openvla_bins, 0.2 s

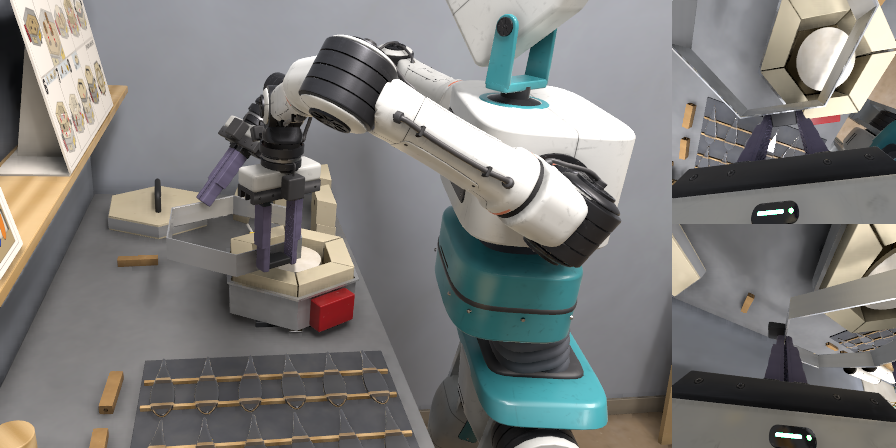R -250 -51 1224, -57 82 -10, 63 35 -69, 3. L -99 59 1059, -8 91 40, 77 -20 61, 44. Base. Camera 1493, 7 -91 -40

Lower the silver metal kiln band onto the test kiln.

160 128 136 128 128 128 1 160 128 135 128 128 128 67 128 128 128
